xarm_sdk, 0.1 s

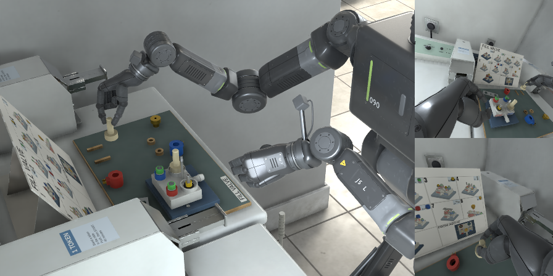R 597 -423 152, 36 34 -87, 70 -72 1, 3, tips 15 33 124, 16 59 125, 7 44 65, -9 41 57, -21 40 52. L 430 -43 214, 7 -81 -58, -100 -8 0, 6, tips 15 -31 124, 15 -63 126, 6 -43 74, -10 -40 66, -21 -39 59. Base. Camera 1008 991 1141, -35 -73 -59, -89 46 -3
right.set_servo_cartesian([597.4, -423.4, 152.1, 179.5, -29.9, 44.4])
right.set_gripper_position(29)
right.move_thumb(14.9, 33.4, 124.3)
right.move_index(15.6, 59.5, 125.3)
right.move_middle(6.7, 43.9, 64.6)
right.move_ring(-9.4, 40.9, 57.2)
right.move_little(-21.2, 40.3, 51.9)
left.set_servo_cartesian([430.0, -42.9, 214.0, -179.7, -54.8, -85.7])
left.set_gripper_position(57)
left.move_thumb(15.1, -31.5, 124.1)
left.move_index(15.3, -62.6, 125.6)
left.move_middle(5.9, -43.3, 74.1)
left.move_ring(-10.0, -40.0, 65.9)
left.move_little(-21.4, -39.3, 59.2)
base.move(0.0, 0.0, 0.0)

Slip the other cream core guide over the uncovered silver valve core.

right.set_servo_cartesian([576.3, -376.9, 175.0, 179.9, -30.0, 48.2])
right.set_gripper_position(0)
right.move_thumb(16.2, 42.5, 121.9)
right.move_index(17.4, 51.6, 123.2)
right.move_middle(6.7, 44.3, 63.6)
right.move_ring(-10.0, 41.4, 56.6)
right.move_little(-20.9, 40.4, 51.8)
left.set_servo_cartesian([429.9, -42.8, 214.1, -179.7, -54.8, -85.7])
left.set_gripper_position(59)
left.move_thumb(15.6, -31.5, 124.0)
left.move_index(15.1, -62.4, 124.9)
left.move_middle(6.2, -43.4, 73.8)
left.move_ring(-10.0, -40.0, 65.8)
left.move_little(-21.1, -39.4, 59.3)
